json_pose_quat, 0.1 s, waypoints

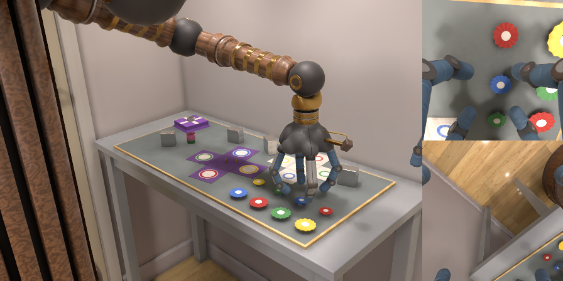R 482 -573 242, 0 0 -100, 0 100 0, 195, tips 0 -110 179, 109 0 179, 0 109 179, -109 0 179. L 529 -174 55, 0 0 -100, -65 -76 0, 73, tips 0 47 179, 46 0 178, 0 -47 178, -46 0 178. Camera -241 -773 598, 57 72 -39, 76 -64 -7
{"right": {"position": [0.482, -0.573, 0.242], "rotation": [0.001, 0.000, -1.000, -0.001], "gripper": 0.195, "thumb": [0.000, -0.110, 0.179], "index": [0.109, 0.000, 0.179], "middle": [0.000, 0.109, 0.179], "ring": [-0.109, 0.000, 0.179]}, "left": {"position": [0.529, -0.174, 0.055], "rotation": [0.000, 0.938, -0.346, 0.001], "gripper": 0.073, "thumb": [0.000, 0.047, 0.179], "index": [0.046, 0.000, 0.178], "middle": [0.000, -0.047, 0.178], "ring": [-0.046, 0.000, 0.178]}}

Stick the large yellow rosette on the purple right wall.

{"right": {"position": [0.483, -0.572, 0.242], "rotation": [0.001, -0.001, -1.000, -0.001]}, "left": {"position": [0.470, -0.221, 0.057], "rotation": [-0.001, 0.939, -0.343, 0.000], "gripper": 0.078, "thumb": [0.000, 0.049, 0.179], "index": [0.048, 0.000, 0.179], "middle": [0.000, -0.049, 0.179], "ring": [-0.048, 0.000, 0.179]}}
